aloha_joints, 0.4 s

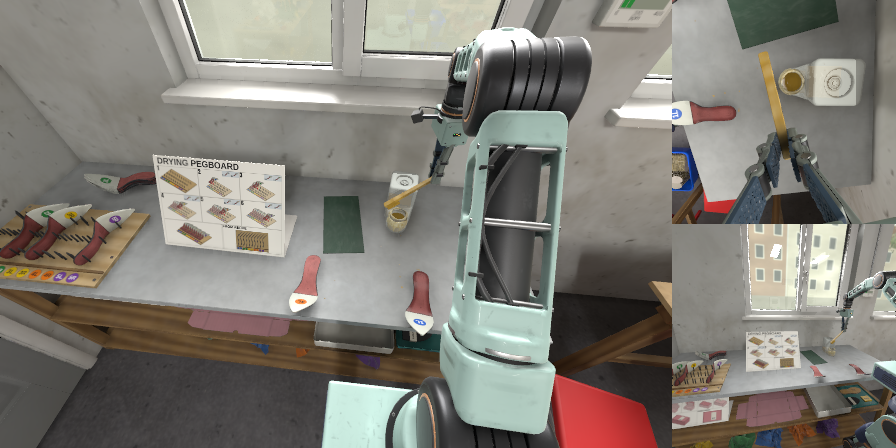R joints 2 44 -8 67 4 70 73, 639 -75 271, 0 -3 -100, 99 13 -1, 13. Torso joints 410. Base. Head 6 49. Camera -2 142 763, 66 7 -75, 10 -99 0
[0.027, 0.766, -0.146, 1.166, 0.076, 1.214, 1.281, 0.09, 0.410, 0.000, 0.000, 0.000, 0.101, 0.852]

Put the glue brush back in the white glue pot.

[-0.167, 0.787, -0.260, 1.170, -0.105, 1.164, 1.459, 0.07, 0.410, 0.000, 0.000, 0.000, 0.098, 0.850]
